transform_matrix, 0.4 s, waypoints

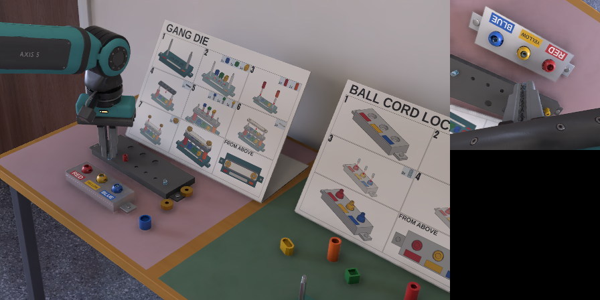R 561 -120 65, 0 0 -100, -39 92 0, 6. Camera -413 -825 837, 77 35 -54, 43 -90 3
matrix: -0.920 -0.392 0.001 0.561 -0.392 0.920 0.000 -0.120 -0.001 -0.001 -1.000 0.065; gripper: 0.006

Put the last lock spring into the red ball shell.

matrix: -0.880 -0.475 0.002 0.528 -0.475 0.880 -0.002 -0.084 -0.001 -0.003 -1.000 0.066
